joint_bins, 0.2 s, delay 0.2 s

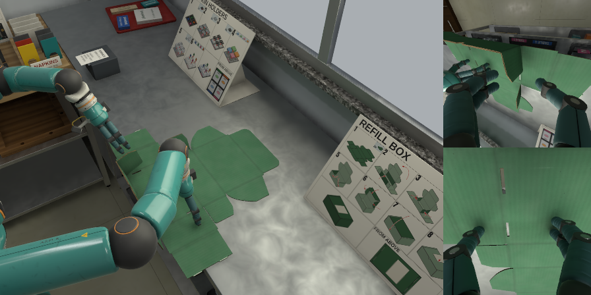R joints 111 48 -88 79 92 -74 -35, 601 -117 19, 8 0 -100, -1 100 0, 112, tips 0 -65 146, 12 64 146, -12 64 147. L joints 71 67 -33 118 79 -73 -30, 519 135 104, 31 -45 -84, 10 89 -44, 62, tips 0 40 146, 12 -39 146, -12 -39 146. Torso joints 387. Base. Camera 333 -738 948, 37 59 -72, 84 -54 0

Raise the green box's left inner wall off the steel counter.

128 128 128 128 128 128 128 226 128 128 128 128 128 128 128 128 128 118 150 119 144 100 129 85 150 128 130 128 128 125 128 128 126 128 128 128 128 128
